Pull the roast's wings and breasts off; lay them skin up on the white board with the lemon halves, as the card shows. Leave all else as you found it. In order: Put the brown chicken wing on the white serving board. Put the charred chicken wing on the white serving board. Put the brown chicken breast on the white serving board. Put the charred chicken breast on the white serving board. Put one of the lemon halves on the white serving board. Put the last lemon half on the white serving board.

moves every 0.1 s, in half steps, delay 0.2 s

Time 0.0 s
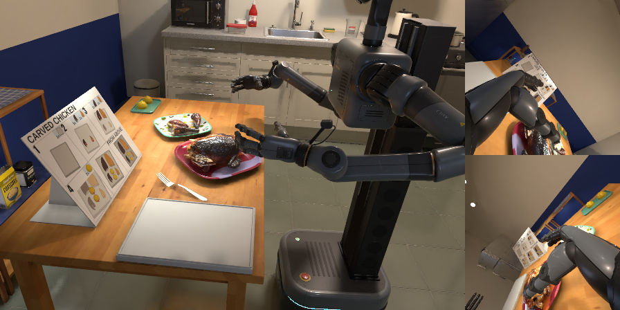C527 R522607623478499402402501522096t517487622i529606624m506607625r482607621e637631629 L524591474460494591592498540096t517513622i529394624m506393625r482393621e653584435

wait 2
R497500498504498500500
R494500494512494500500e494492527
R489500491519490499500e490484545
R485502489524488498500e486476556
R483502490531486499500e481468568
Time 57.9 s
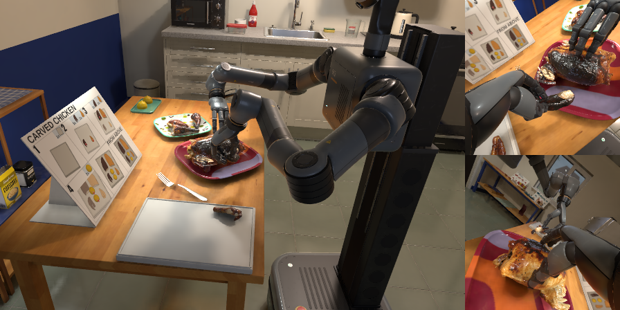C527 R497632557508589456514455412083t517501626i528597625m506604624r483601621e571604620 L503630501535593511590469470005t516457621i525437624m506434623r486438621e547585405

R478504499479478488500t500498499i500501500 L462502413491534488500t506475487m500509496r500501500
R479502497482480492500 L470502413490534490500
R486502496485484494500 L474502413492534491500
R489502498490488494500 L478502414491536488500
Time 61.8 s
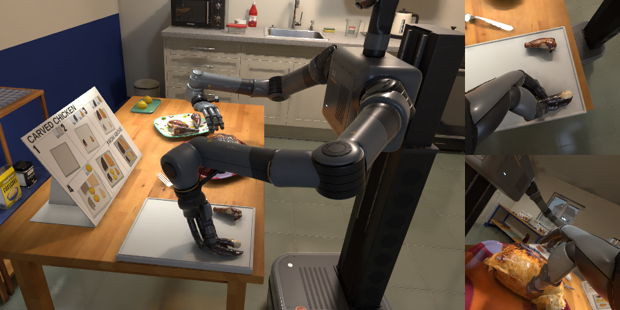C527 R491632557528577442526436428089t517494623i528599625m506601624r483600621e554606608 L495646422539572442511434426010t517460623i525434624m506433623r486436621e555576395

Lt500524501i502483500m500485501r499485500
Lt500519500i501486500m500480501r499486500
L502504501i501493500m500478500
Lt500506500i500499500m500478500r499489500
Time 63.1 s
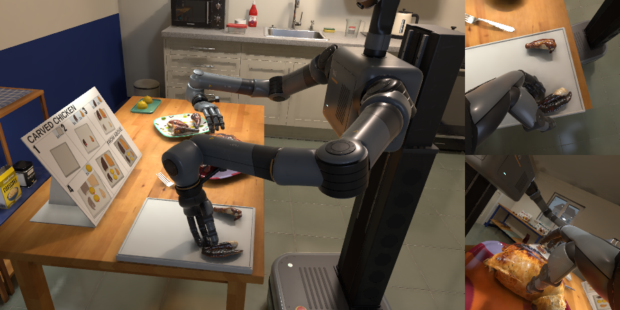C527 R491632557528577442526436428089t517494623i528599625m506601624r483600621e554606608 L495644422538572442512434426061t517491624i527415625m506413624r484415621e555575394

L499506513m500478499
L499500513
L500488512m500480499
L498476515m500484499r500502500
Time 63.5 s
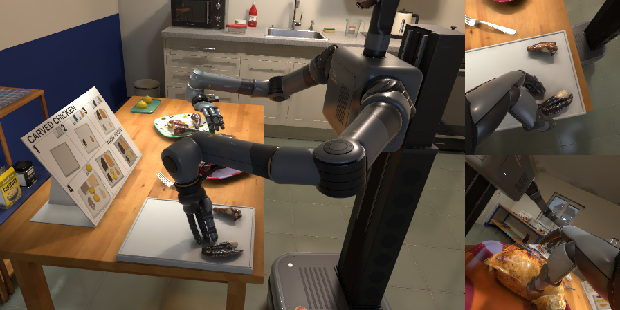C527 R491632557528577442526436428089t517494623i528599625m506601624r483600621e554606608 L495643424538572442512434426065t517491624i527415625m506404625r484410621e554575395

L495462520503500499500m500490499r500505500
L494452531510500503500m500505500r500505500
L490450541517498507500m500517501r500503500
L489456551522496510500m500519501
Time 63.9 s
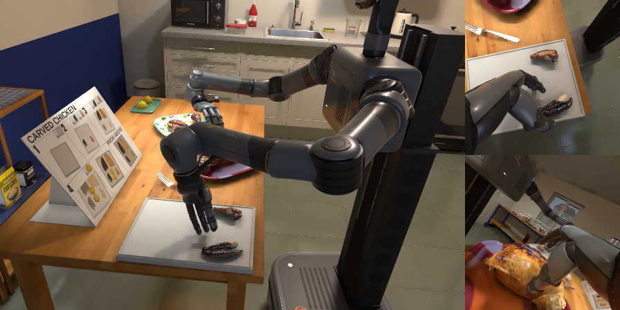C527 R491632557528577442526436428089t517494623i528599625m506601624r483600621e554606608 L494636429538574445512437423071t517491624i527415625m506393624r484414621e553573395

L486466564527496513500m500515500
L486474573530496515500m500509500
L488482581533496515500
L492488586533496515500
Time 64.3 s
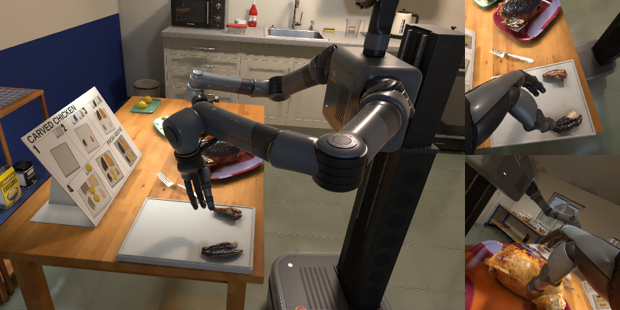C527 R491632557528577442526436428089t517494623i528599625m506601624r483600621e554606608 L490627445530588464520457412060t517491624i527415625m506414625r484415621e554572394

L494494589533496515500e502514501
L498496591532496516500e505514499
L501498591532494516500
L505500591535494516500
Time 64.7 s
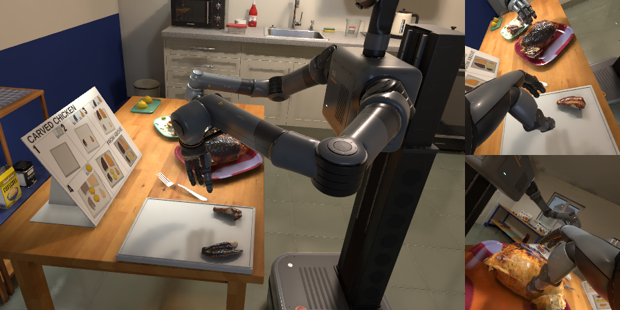C527 R491632557528577442526436428089t517494623i528599625m506601624r483600621e554606608 L489626465520597486526481405059t517491624i527415625m506415625r484415621e554575395

L512500590535496516500
L521500591532496516500
L526500591532496516500
L530502591535496516500
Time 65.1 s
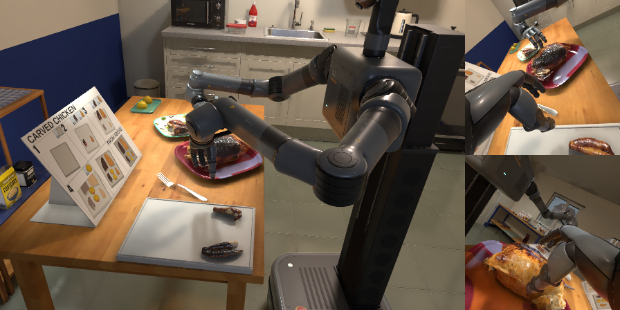C527 R491632557528577442526436428089t517494623i528599625m506601624r483600621e554606608 L491626483510599508530505405059t517491624i527415625m506415625r484415621e556581395

L532506592535496516500e516542505
L535510592532494516500e517546507
L538514589532494516500e517556514
L540516586532496516500
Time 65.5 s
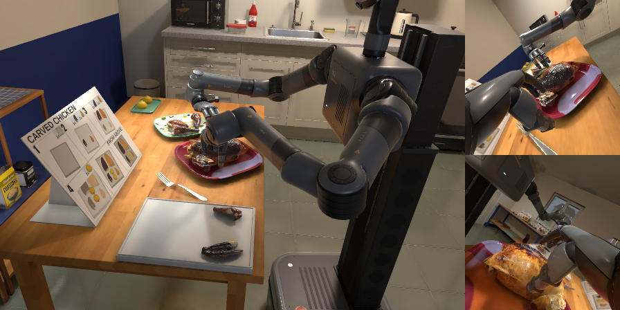C527 R491632557528577442526436428089t517494623i528599625m506601624r483600621e554606608 L497626503498595532531531410059t517491624i527415625m506415625r484415621e559590396

L539516576529498514500
L532514560523498511500
L524510542517498507500
L514506524509498505500
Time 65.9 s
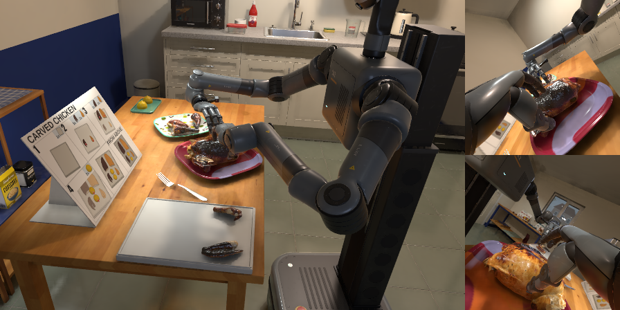C527 R491632557528577442526436428089t517494623i528599625m506601624r483600621e554606608 L504629520488586550529552419059t517491624i527415625m506415625r484415621e564604401

L506502510
L501502503
hold
hold
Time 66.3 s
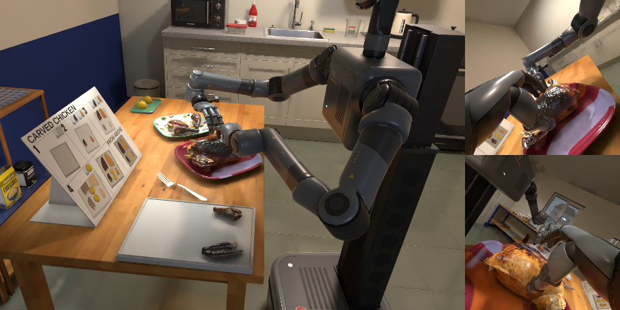C527 R491632557528577442526436428089t517494623i528599625m506601624r483600621e554606608 L506630524486583554528555422059t517491624i527415625m506415625r484415621e566608403

R500504500t500499500i500501500 L499508506
R500510500498500499500 L496518514
R498518499 L495526520
R499522497498498499500 L493530524
R500516496 L492528521
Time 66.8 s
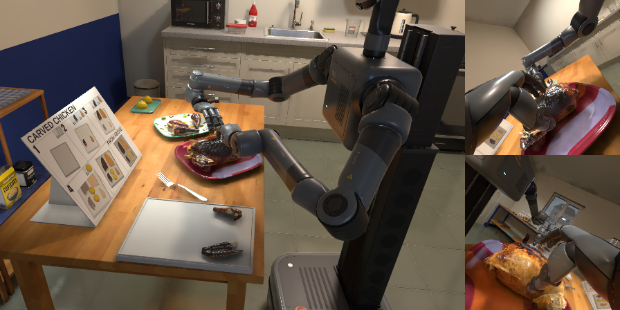C527 R491634557528576442526435428091t517493623i529601625m506601624r483600621e554607607 L505632526486583554528555422059t517491624i527415625m506415625r484415621e565610406

R501510494 L495522516
R502506492 L497514510
R504504493 L499510506
hold
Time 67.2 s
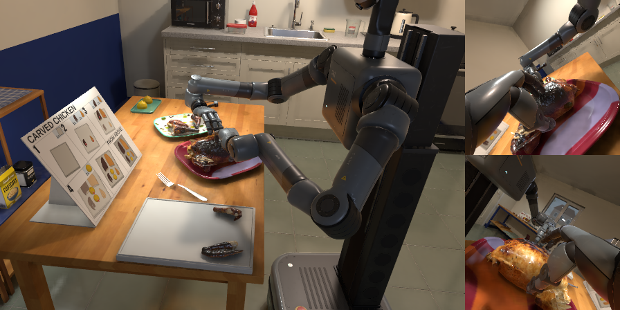C527 R491637556529576441526435429091t517493623i529601625m506601624r483600621e553608606 L504637530486583554528556422059t517491624i527415625m506416624r484415621e564613410

L499510502
hold
hold
hold
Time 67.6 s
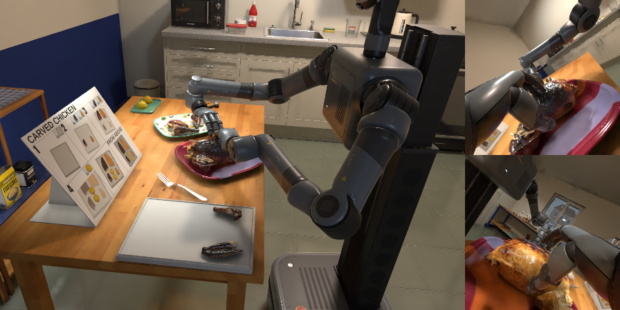C527 R491637555529576442526435429091t517493623i529601625m506601624r483600621e554608606 L504637530485582555528556422059t517491624i527415625m506416624r484415621e564613410

hold
R499504502 Li500501500
R499506502
R499508502 Lm500499502
R499510502
R497510501
R497510501
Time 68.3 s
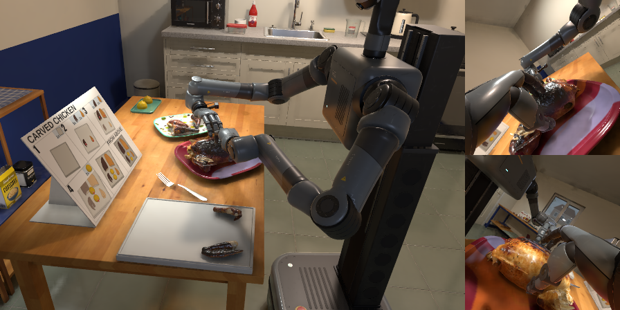C527 R491639555529576441526435429091t517493623i529601625m506601624r483600621e554608606 L504637530485582555528557422059t517491624i527416625m506415625r484415621e564613410

R499510502
R499508502
R499500502 L499500502500500500500
hold
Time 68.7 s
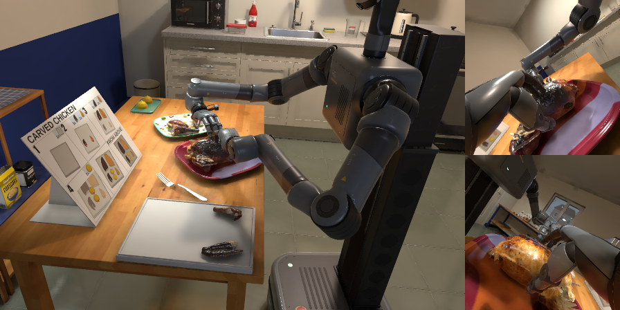C527 R491640555529576441526435429091t517493623i529601625m506602624r483600621e553608605 L504637530485582555528557422059t517491624i527416625m506415625r484415621e564613410

hold
hold
Rm500498501 Lm500501499
L500502500
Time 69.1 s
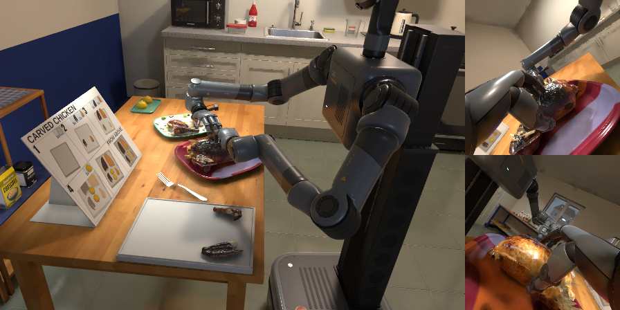C527 R491640555529576441526435429091t517493623i529601625m506602624r483600621e553608605 L503637530485582555528557423059t517491624i527416625m506415626r484415621e564614410

Rt500502500i500499500r500499500
R501502498498500499500t500506500i500495500m500499500r500495500 L500504500
R503504495495502497500m500501500 L499508502498500499500
R503504495t500502500i500499500m500500499 L499510502
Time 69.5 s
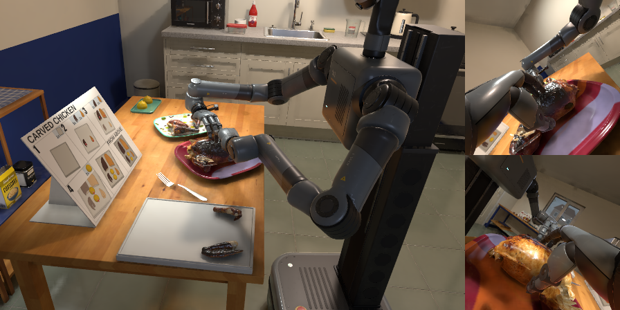C527 R491640555529575441526434429088t517496623i528599625m506602625r483598621e553608605 L503637530485582555528557423059t517491624i527416625m506415625r484415621e564614410

R500502496497500498500t500505501i500498501m500498500 L499514502i500499500
R500502496m500498500 L499514502498500496500
R500502496t500508501i500495500m500496500r500499500 Lm500502500
Ri500496500m500497500 Lm500502501
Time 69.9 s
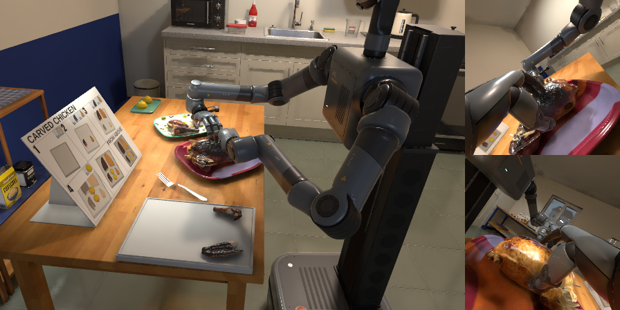C527 R492640554530573439525432431084t517498624i528597625m506600625r483596621e554609604 L503637530485582555528557423059t517491624i527416625m506414624r484415621e564614410

Rr500499500 Lm500503501
hold
Rr500499500
hold
R500500496
R500500496502500501500 Lm500504502
R499498495m500499500r500499500 Li500500501
R500498493502500501500
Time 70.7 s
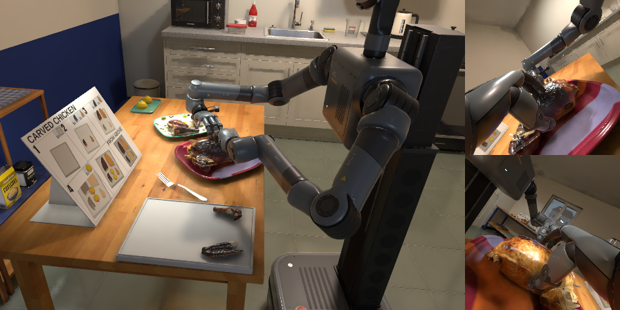C527 R492640554529574440525433430083t516498623i528596625m506599624r483595621e554609605 L503637530485582556528557423059t517491624i527415625m506416624r484415621e564613410

Rt501509501r500499500 Li500501500
Rt501510501m500499500r500498500
Ri500499500 Lm500501501
hold
hold
Rt500510501 Lm500501501
Lm500500502
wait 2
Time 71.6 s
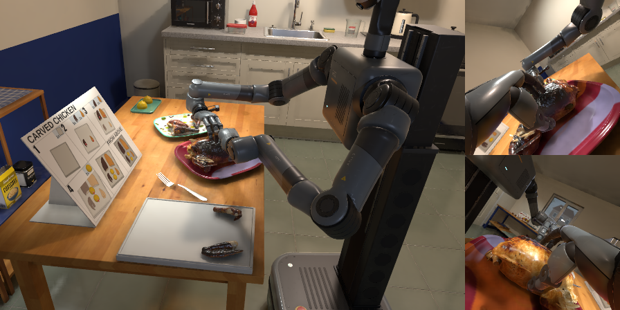C527 R492640553529575440525434430083t517497623i528595625m506598624r483594621e554609605 L503637530485582556528557423059t517491624i527416625m506416625r484415621e564613410

R499498497502500501500 Lm500500501
hold
R499496495503500502500t500511501
R498496496503500502500t501512502i500498501
R499496497503500502500t501514502i500497501m500499501r500498500
R498496496503500502500m500498501
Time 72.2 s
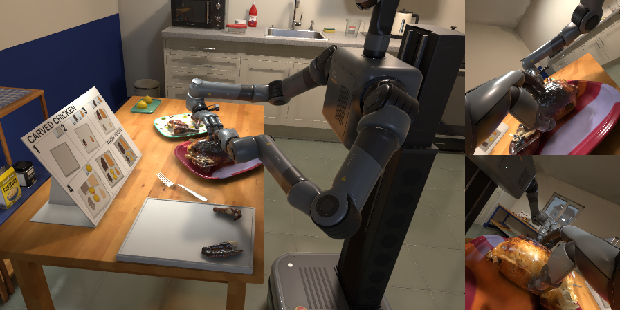C527 R492640553528576442526436428083t517497623i528595625m506598624r483593621e555609605 L503637530485582556528557423059t517491624i527416625m506416625r484415621e564613410

R499496495t500515501i500496500m500497500
Rt500516501i500495501m500497500
Rt500518501
Rt501519501i500495501
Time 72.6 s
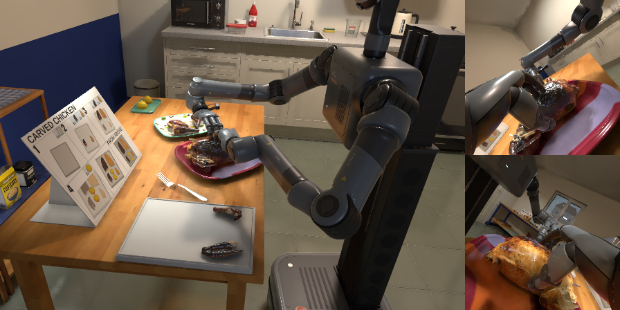C527 R492639553528577443527437427082t517497624i528595625m506597625r483593621e555609606 L503637530485582556528557423059t517491624i527416625m506416624r484415621e564613410

Rt501520501i500494500m500497500
Rt501521501
Rt501522501i500493501m500496500r500498501 Lm500500501
Rt501523500i500493501
Rt501524500i500492501r500497501
Rt501525500i500491501m500496500r500497500
Rt501526500i500491501m500495500 Lm500499502
Rt501527500i500490501r500497500
Rt502528500i500490501m500494500
Rt502530500i500489501r500496500
Rt502531499i500488501
Rt502532499i500488501
Rt502533499i500487501m500493500r500496500
Rt502534499i500487501r500495500
Rt502535498i500486501
Rt502536498i500486501r500496501
Rt502537498i500485501m500492501r500497501 Lm500498502
Rt503538498i499484501r500495501
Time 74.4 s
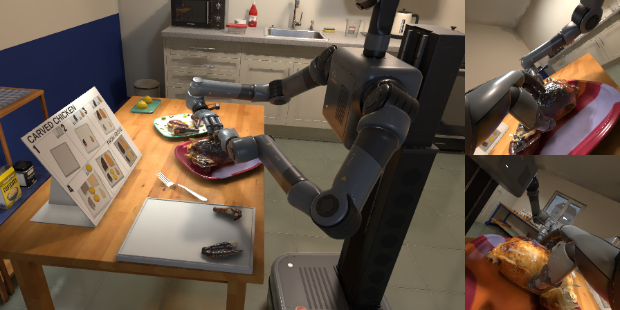C527 R492639553528577443526436427079t516499624i528593625m506597625r483593621e555609606 L503637530485582556528557423059t517491624i527416625m506416625r484415621e564613410

Rt503539497i499484501m500491500r500495500
Rt503540497i499484501r500495500
Rt503541497i499483501r500495500
Rt503543496i499482501m500491500r500495500
R499498495504500500500t503544495i499482500
R499496495506500501500t504545495i499481500m500490500r500494500 L500516504
hold
R500498496505500503500t504546494i499481500r500495500
R499498495507500504500i499481500r500496500
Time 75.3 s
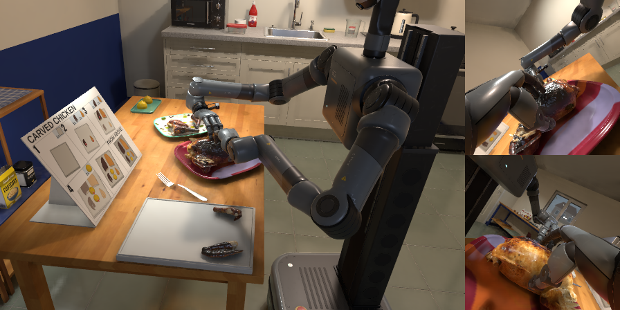C527 R492639553528578444527438427078t516499624i528592625m506596625r483592621e555609606 L503637530485582556528558423059t517491624i527416625m506415625r484415621e564614410

R499498495508500502500 L500516504495500497500
R499498495 Lm500498501
R499498495506500501500
hold
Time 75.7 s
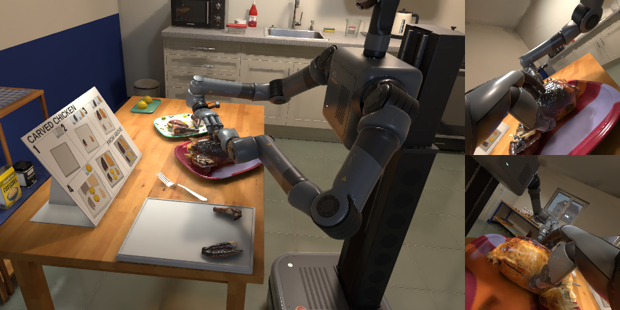C527 R492639553527580446527440425078t516500624i528593625m506596625r483593621e555608607 L503637530484582556528558423059t517491624i527416625m506415624r484415621e565614410

hold
Rt505540493i499480499m500488499r500492501 Lm500500502
R500504496i499479499r500491501
hold
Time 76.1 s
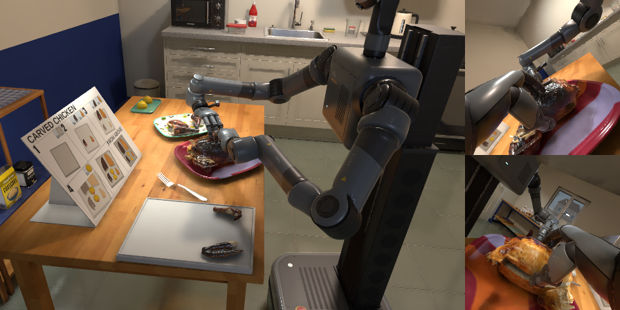C527 R492638553527581448528441424069t516506624i528591625m506593625r483591621e555608607 L503638530484582556528558423060t517491624i527415625m506414624r484415621e565614410

R499502497502502501500t504532496i500485500m500493500r499494500 Lm500501502
R499498497505502503500t504528497i500488500m500494500r499495500
R499494497508500502500t504525498i500490500m500496500r499496500
R499492497508500502500t503523499i500491501r499496500 Lm500502502
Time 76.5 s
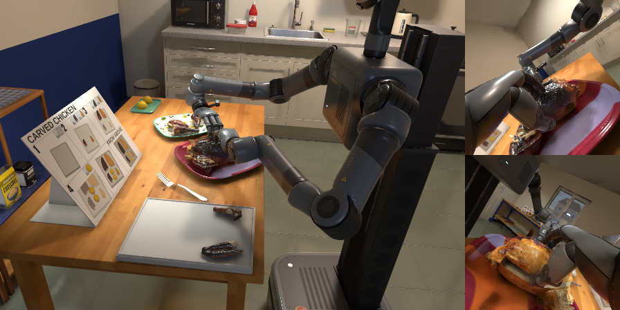C527 R492638553526582449528443423068t516505624i527590625m506592624r484589621e555608607 L503637530484582556528558423060t517491624i527415625m506414625r484415621e565614410

R499490497506500501500t502520499i500491501m500498500r499497500 Lm500502501
Rt502522499i500491501r499497500
R499496497i500490500r499497500
Rt502523499i500490500m500499500r499497500 Lm500502501
